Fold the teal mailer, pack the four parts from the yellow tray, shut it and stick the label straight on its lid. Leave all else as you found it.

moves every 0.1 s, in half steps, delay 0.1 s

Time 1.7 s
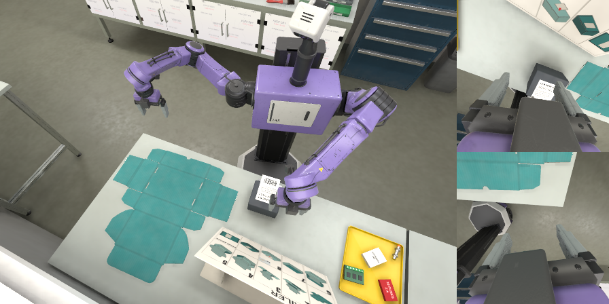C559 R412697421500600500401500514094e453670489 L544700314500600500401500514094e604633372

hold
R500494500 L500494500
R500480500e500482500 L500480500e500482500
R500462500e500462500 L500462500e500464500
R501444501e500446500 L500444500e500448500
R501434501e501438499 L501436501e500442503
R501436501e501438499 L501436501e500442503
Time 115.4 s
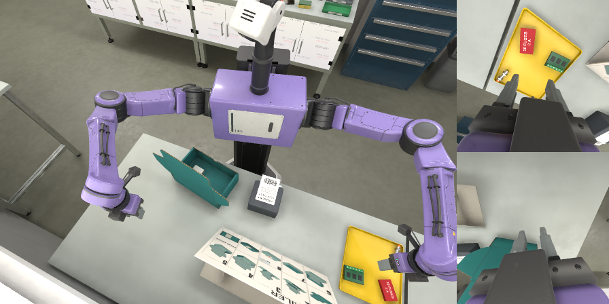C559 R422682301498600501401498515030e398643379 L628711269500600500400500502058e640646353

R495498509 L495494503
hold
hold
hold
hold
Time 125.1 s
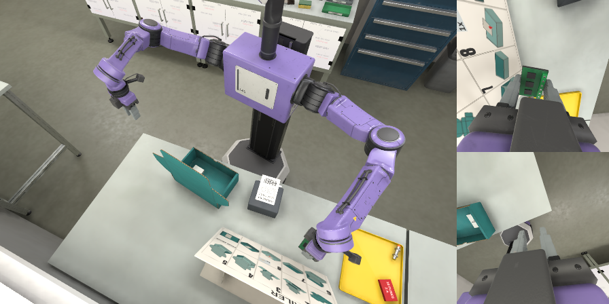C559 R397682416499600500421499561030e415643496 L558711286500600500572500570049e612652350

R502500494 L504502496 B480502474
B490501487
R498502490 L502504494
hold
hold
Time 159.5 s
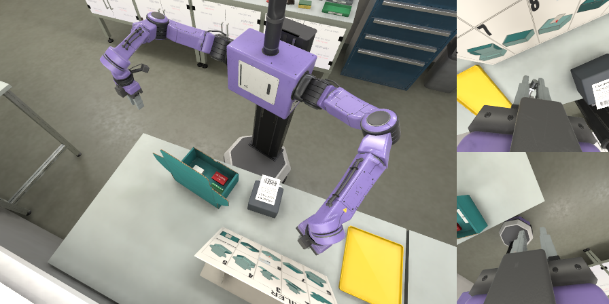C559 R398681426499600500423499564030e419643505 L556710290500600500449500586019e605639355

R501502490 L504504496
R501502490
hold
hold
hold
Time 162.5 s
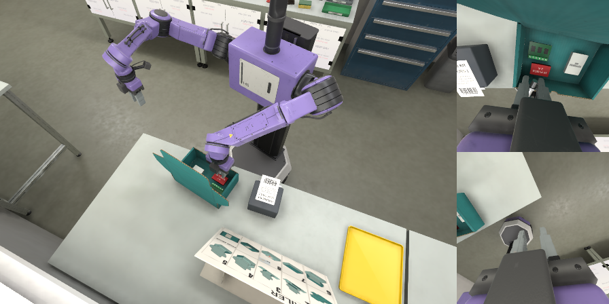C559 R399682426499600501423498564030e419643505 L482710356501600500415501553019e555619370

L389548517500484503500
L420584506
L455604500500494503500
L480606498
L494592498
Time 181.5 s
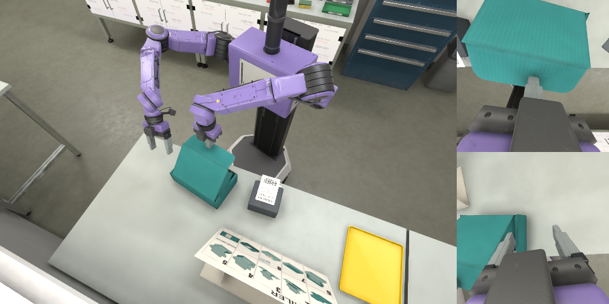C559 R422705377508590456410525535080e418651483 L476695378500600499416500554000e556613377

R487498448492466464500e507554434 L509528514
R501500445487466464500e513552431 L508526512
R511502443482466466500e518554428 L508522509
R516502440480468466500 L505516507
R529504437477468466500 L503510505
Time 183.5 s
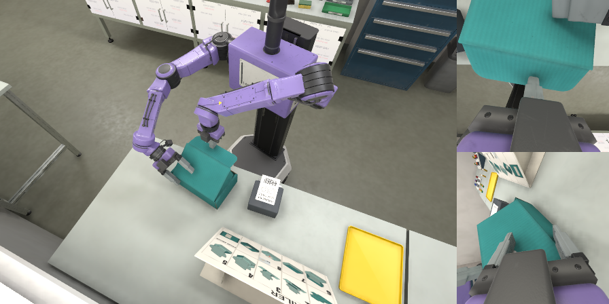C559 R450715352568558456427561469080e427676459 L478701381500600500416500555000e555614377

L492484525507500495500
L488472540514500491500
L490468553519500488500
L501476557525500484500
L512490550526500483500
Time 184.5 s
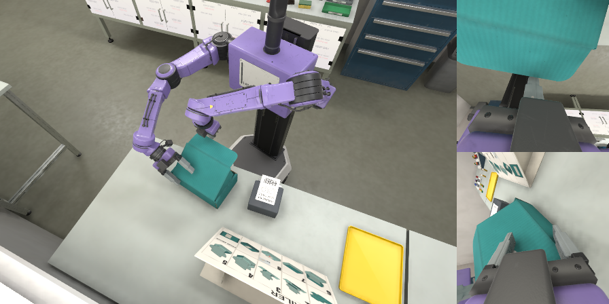C559 R450715352568558456427561469080e427676459 L477701392514597521416500554000e548619375

L489554482485500511500
L487556478475500516500
L484552475471500517500
L483542471471500517500
L481530467475500516500e497492513
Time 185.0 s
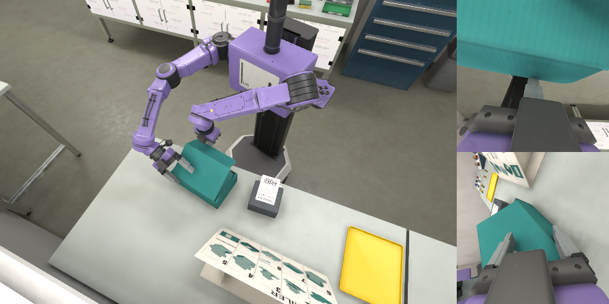C559 R450715352568558455427561469080e427676459 L475711388505600507416500554000e546619377

L478516462484500512500e495502503
L473504458491500508500e494510495
L473496455
R503508503499496504500 L473494458
R505512507492490509500 L484500473
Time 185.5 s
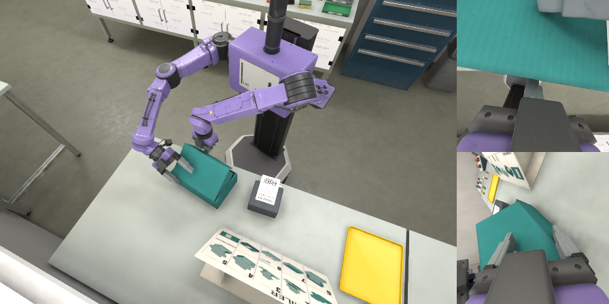C559 R450714351568557455428562470080e427676459 L470713381500600501416500555000e545621376

R505514510483482517500 L495506493
R505512512477478520500 L503510505
R504510514474476520500 L506510511
R504510514473476519500 L506504511
R502512513473476519500 L509498514
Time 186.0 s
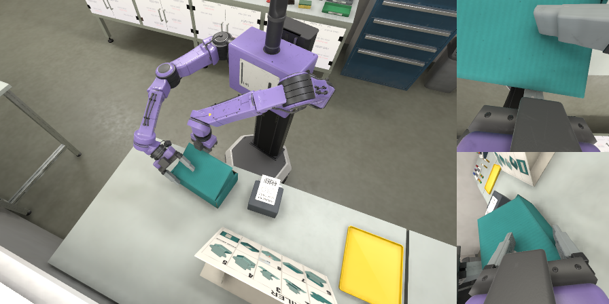C559 R450715353568558455427550454080e426677460 L470714381500600500416500554000e544621376

R502512513471474520500 L515490522
R501514514469472523500 L519480530
R501514514469472523500 L522466533
R501514514469472523500 L519452530e528472511
R499512513471476520500 L514444520e527476508
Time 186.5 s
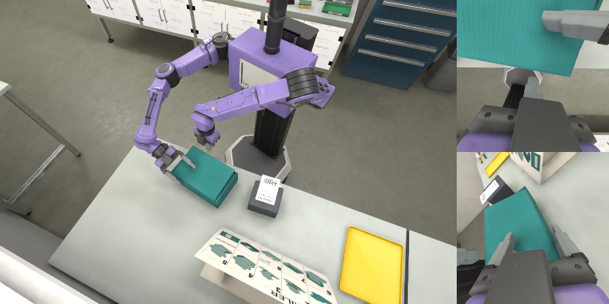C559 R451717356568558456432527431080e424680463 L474710386500600500416500554000e548616379

R499512510476478518500 L512442508500500500530e529478504
R498512509480482514500 L530450478e544480493
R499512507484484512500 L554460454e565480480
R499514504489490509500 L577468434e583484469
L586474424e592488469
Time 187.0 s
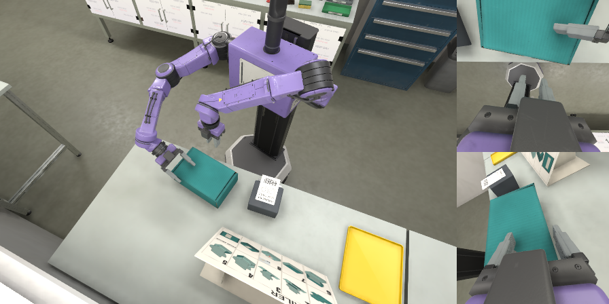C559 R450717358569558456440511421080e424681465 L481700382499600499416500554030e558612377

R494514498503502503500 L587476422e596492470
R490506496511508496500 L587476422e596498473
R481492494519516490500 L587474422e596502476
R474470493525522487500e499480492 L589476424e594506482
R465434501521518494500e496462496 L581478433e583508485
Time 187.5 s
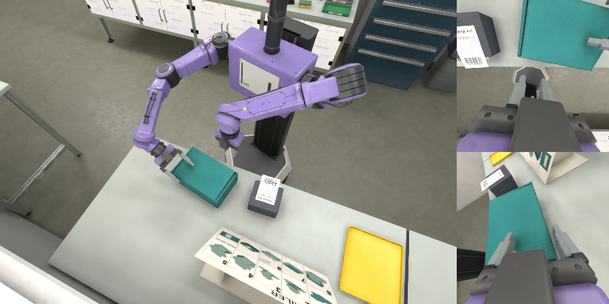C559 R449717358569558456436519425080e424681465 L497695368499600500416499554030e574611372

R461412514517508505500e492448501 L572480443e570508490
R467422519512496519500 L554484457e552508493
R480450517512488532460 L539490468500500497500
R490476515512484540460 L523494480
R495488512514482544460
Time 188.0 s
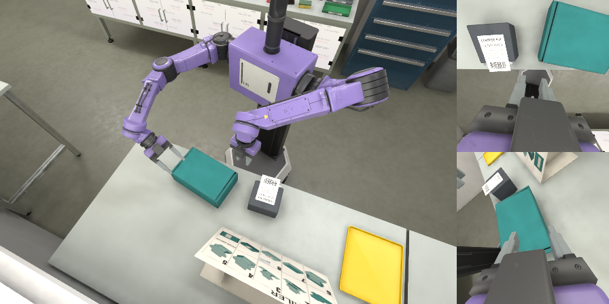C559 R442704360560571463433520428040e423669463 L510692358500600500416500554030e589613370

R497490513516480546460
R497490513516480546500 L501500499
R494490513514480544500
R492490512514482544500
R494490510512482540500 L500500500
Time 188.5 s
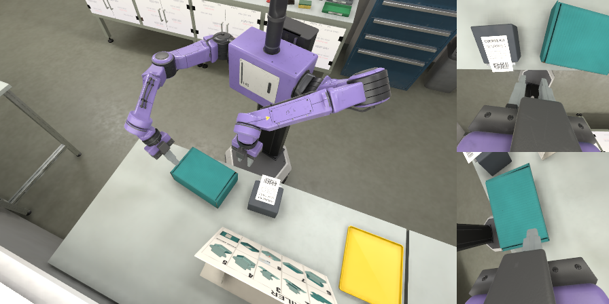C559 R441702362539589478439507421000e427660458 L510692358500600500416500554030e590613370

R495490509511486536500e516472482
R496492507507488528500
R498494506506492521500
hold
hold
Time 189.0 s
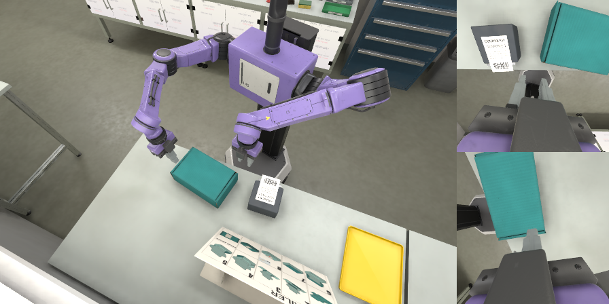C559 R441701364523596485445500416000e429655455 L510692358500600500416500554030e590613370

hold
R523508507
R550516513
R586528520
R611534526500502500500e491508510
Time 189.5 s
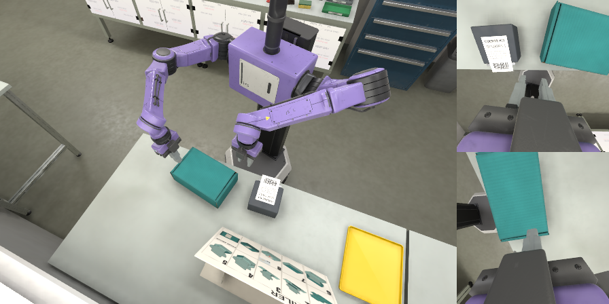C559 R447703365522597486445500416000e428655457 L510692358500600500416500554030e590613370

R626544529
R628550531
R606560525
R579564517
R546558509
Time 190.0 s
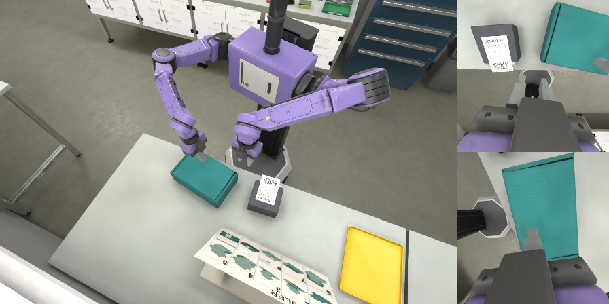C559 R470713370521597485444500417000e428657457 L510692358500600500416500554030e590613370

R521544503e502522491
R507532501500500500500e499522499
R501528501
R501528501
R501524501
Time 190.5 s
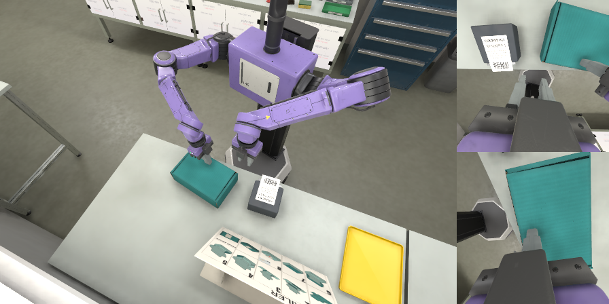C559 R472717371521597484444499417000e428659456 L510691358500600500416500554030e590613370

R496504502
R483480501
R453452499
R420430491e493478517
R393426485e494484513
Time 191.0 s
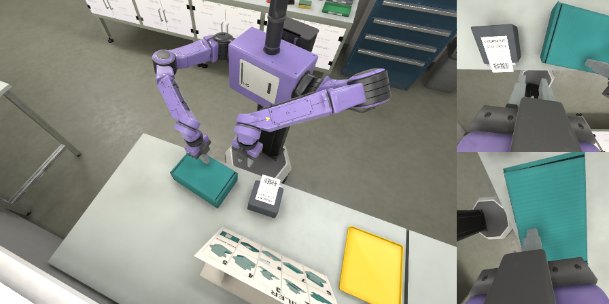C559 R466712370521597486444500417000e427657458 L510692357500600500416500554030e590613370

R378438480
R383452479
R395464479
R420474485
R440480489
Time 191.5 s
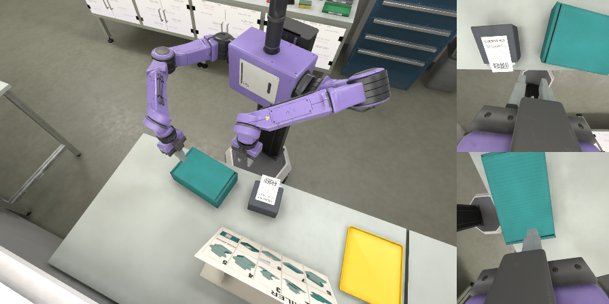C559 R444702366522597486444500417000e427655458 L510692358500600500416500554030e590613370

R466488494
R481494497
hold
hold
hold
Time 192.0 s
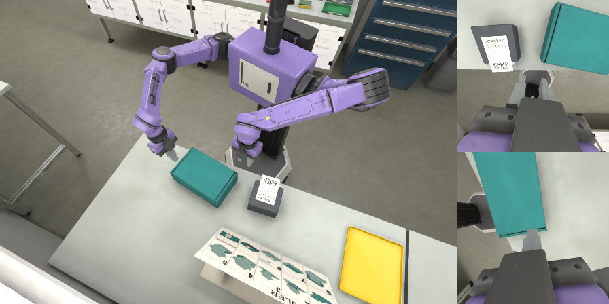C559 R440701365522597486444500417000e428654457 L510692358500600500416500554030e590613370

hold
R519504503
R540510506
R567520512e494504510
R587526516e493508507
R600530519e495510506
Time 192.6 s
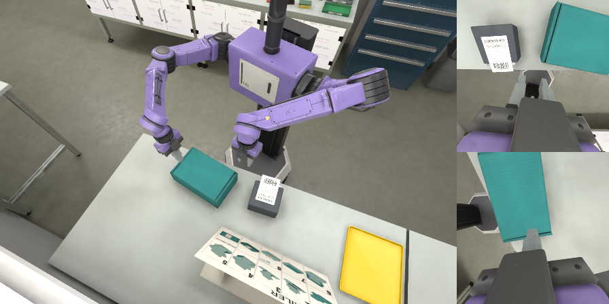C559 R449703367521597485444500417000e427655458 L510692358500600500416500554030e590613370

R605532521
R605538521
R599544518
R580550515
R559552509
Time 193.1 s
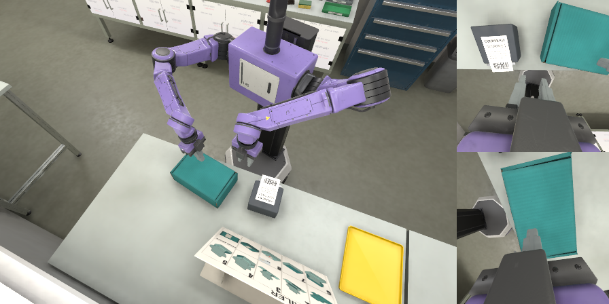C559 R467710370521597485444500417000e427656458 L510692358500600500416500554030e590613370

R533548505e502524491
R516538503
R504530501
R501524501
hold
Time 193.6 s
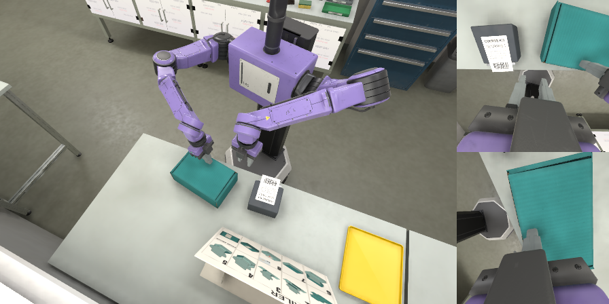C559 R473717371521597485444499417000e428659456 L510692358500600500416500554030e590613370

hold
R501522501
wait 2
R497502503
R488482505503500500500 L496502499499500501470
R458470514506500505500e494482513 L482512511493500505500
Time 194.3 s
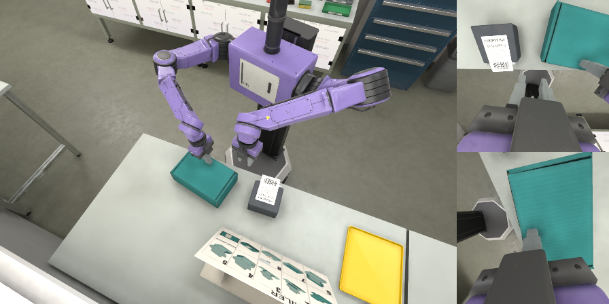C559 R472717371521597485444500417000e428658456 L510692358500600500416500554019e590613370

R425464524509500514500e490476520 L468526530485500511500
R397472535512500519500e487476526 L446544551475500516500
R382486540517500523500e489478525 L430558567467502522500
R373498540518500524500e489482525 L418568574462502525500
R379508537518500524500e491490519 L414572579459502528500
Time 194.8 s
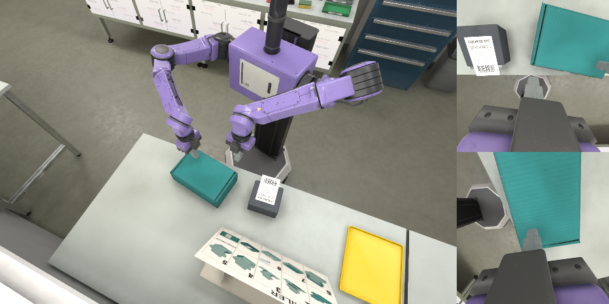C559 R453713377509599494444500417000e425654461 L500700367490598483416501554000e580608375

R407526530514500520500 L413574580459502528500
R442542521 L415576577461502529500e354470638
R472546510 L428576560466504526500e362492632
R489540504 L443574540473504521500e383514599
R497532500 L457562521480502517500e410526556
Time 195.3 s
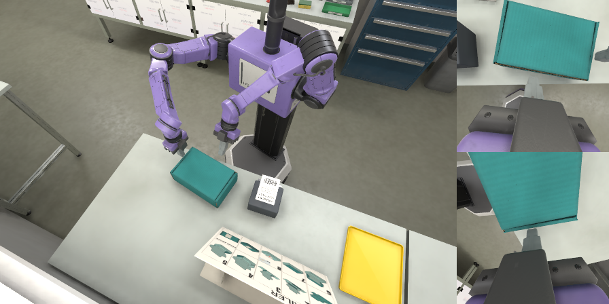C559 R441719381501600500444500417000e424656463 L484715380473587458416501555000e553603398

R501524499 L468548509485502514500e436528521
L476530497e461526492
L479518487e482520476
L480508480e494518465
L485504478499500501500e499514465
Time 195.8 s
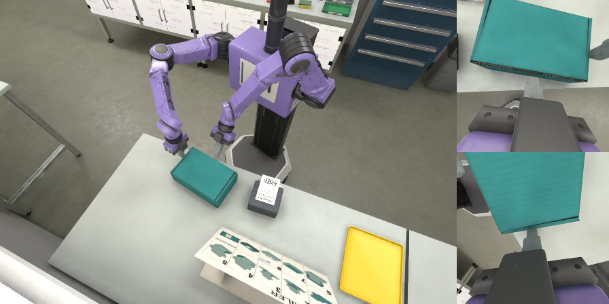C559 R441720381500600499444499417000e424657463 L479721380468582452417500555000e544608398

L491500484e503510473
L494496489
L494490492
L494486492
L494482492
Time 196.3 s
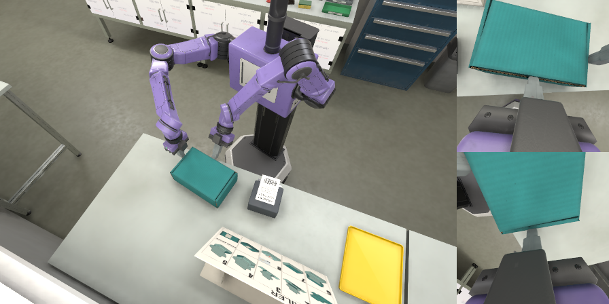C559 R441720381500600499444499417000e424657463 L478720378468582452417500555000e545609394

L495482493
L496486496
L499490499
L505496507
L511498515
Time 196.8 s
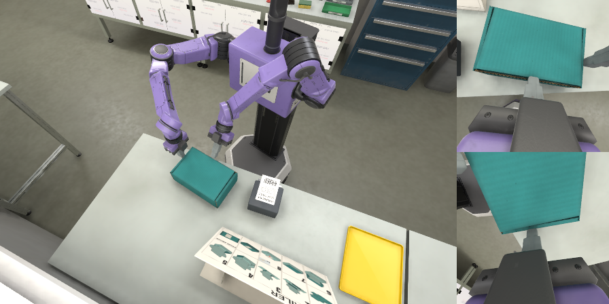C559 R441720381501600499444499417000e424657463 L478717378468582452417500555000e547608394

L511500515
hold
hold
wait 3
L497502497
L496502496
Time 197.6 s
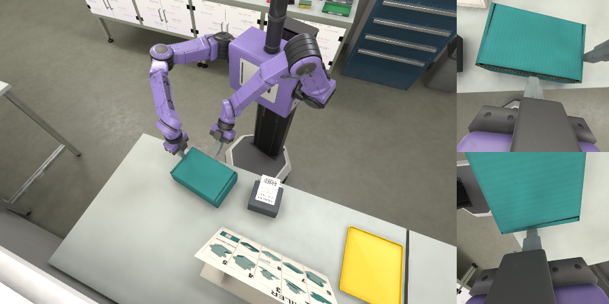C559 R441720381501600499444499417000e424657463 L479717380468582452417500555000e548607396

hold
L496502496
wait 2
L497492492503500497500
L495480485507500495500
L488472471514500491500
L479474460518500489500
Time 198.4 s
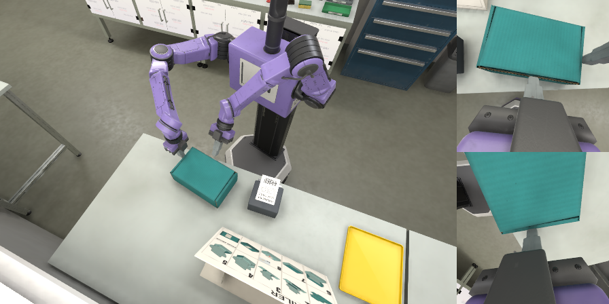C559 R441720381501600499444499417000e424657463 L478715379469583454417500555000e549607395

L472482451520500486500e522534418
L469494448522500485500
L472510454516500488500
L478522464511500494500
L486528480
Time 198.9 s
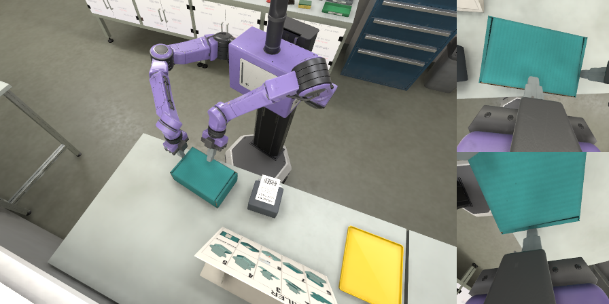C559 R441720381501600499444499417000e424657463 L473713370477591465417500555000e552614379

L491528489
L495526493
L498524496
L497522497
L498524496
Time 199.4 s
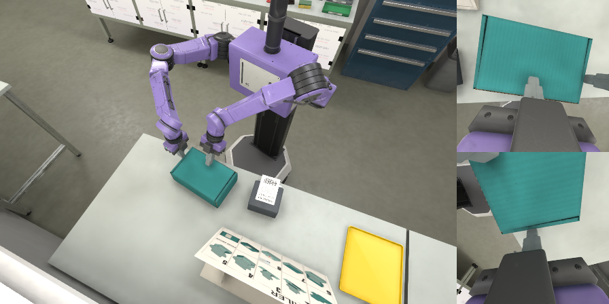C559 R441720381500600499444499417000e424657463 L472717369476591465417500555000e550615379

L498526496
hold
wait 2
L500506500
L504490504e511494499
L515480522495500503500e517474523
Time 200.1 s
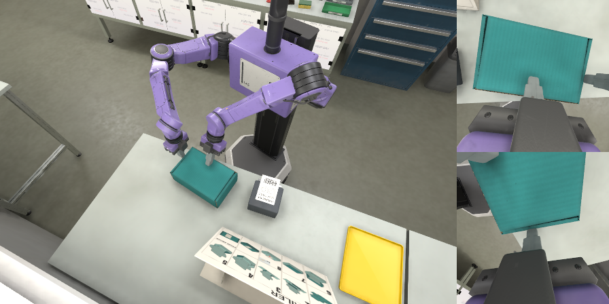C559 R441720381500600499444499417000e424657463 L472716369477591466417500555000e550615379

L528476541486500509500e515456553
L534494555480500514500e499450582
L537520554477500514500e477460595
L529542542482500511500
L520550526488500508500
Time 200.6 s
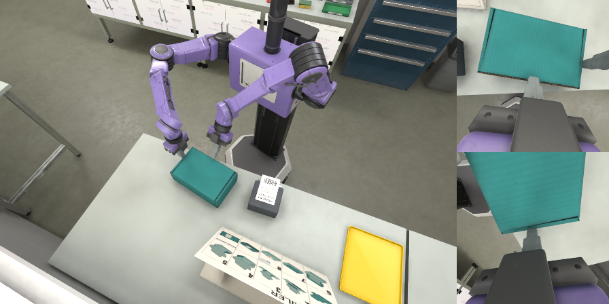C559 R441720381500600499444499417000e424657463 L479716378470584455417500555000e549607393

L506542505
L497528492
L491514484
L489506482500500500500
L488502484
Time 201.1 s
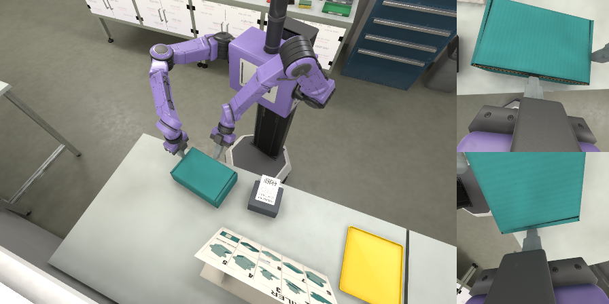C559 R441720381501600499444499417000e424657463 L479722378468582452417500555000e545608397

L491502486
hold
L492502491
L494502492
hold
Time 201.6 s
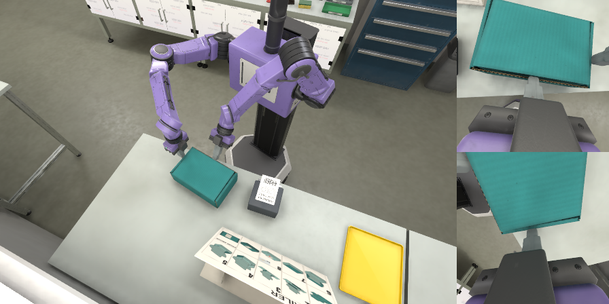C559 R441720381500600499444499417000e424657463 L478722377468582453417500556000e544609396

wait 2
L495496493
L495490493
L494484492
L494478492
L492474491
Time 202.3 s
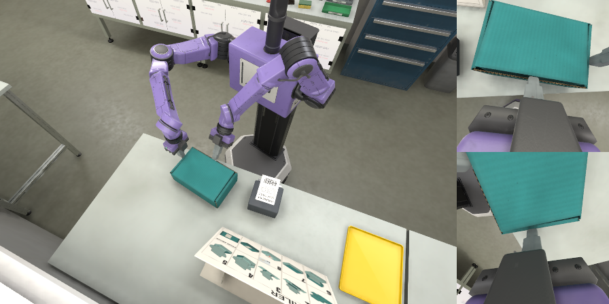C559 R441720381500600499444499417000e424657463 L478719377468582452417500555000e546608395

L492470491
L492468491
L494464489
L492464488e526492486
L491464486
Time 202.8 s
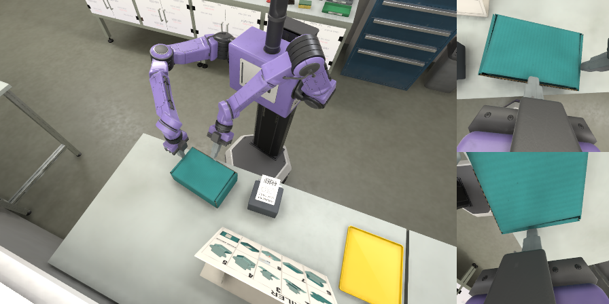C559 R441720381501600499444499417000e424657463 L477712375468582452417500556000e551606394

L491468486
L491472486
L492476488
L491480489
L494488492
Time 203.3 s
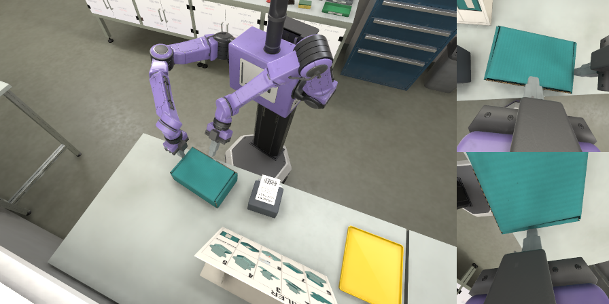C559 R441720381501600499444499417000e424657463 L476706373468582452417500555000e554605392

hold
hold
hold
R500510500 L490510515
R500500500 L478518537501500499500
R498488493507502498500 L464528564504500496500e452516521
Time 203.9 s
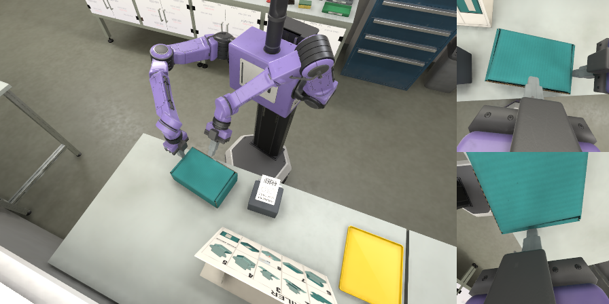C559 R441720381500600499444500417000e424656463 L475706374468582452417500555000e553605393

R493480483511502494500 L454534582507502495500e439524526
R487478472516502491500 L446542591507502495500e429532528
R484486464520500486500 L440548589508502497500e424540529
R484500467519500488500 L438548570508500497500e427550510
R489514474515500489500 L439546550e437556490
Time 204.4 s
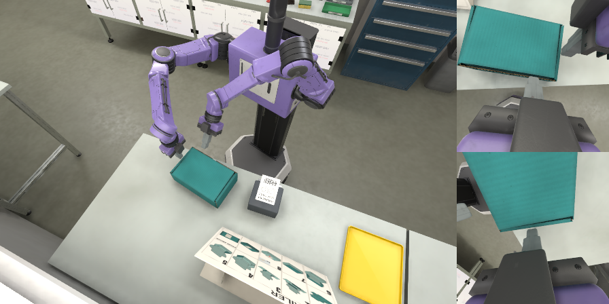C559 R439717377506599509444511418000e430656454 L465714390471585456417500556000e539612398

R494522486 L450536533505500497500e450552477
R498526493 L463528521e465544477
R499524499 L477516511
R500526500
R500526500 L494504500
